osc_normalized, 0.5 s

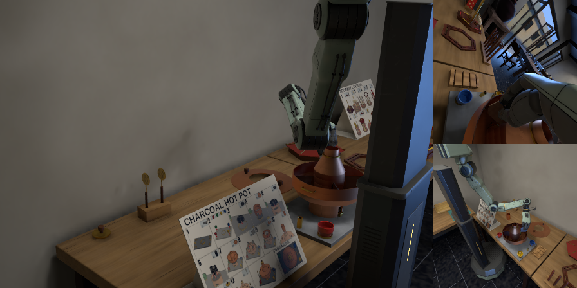R 297 -457 221, -19 10 -98, -72 -69 7, 0, tips 20 49 148, 30 65 150, 9 65 149, -13 51 67. Base. Camera -448 1199 872, 57 -75 -34, -79 -61 2

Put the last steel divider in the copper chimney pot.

[-0.004, 0.010, -0.077, 0.000, 0.000, 0.000, 0.99, 0.000, 0.000, 0.000, 0.000, 0.000, 0.000, 0.000, 0.000, 0.000, 0.000, 0.000, 0.000, 0.000, 0.000, 0.000]
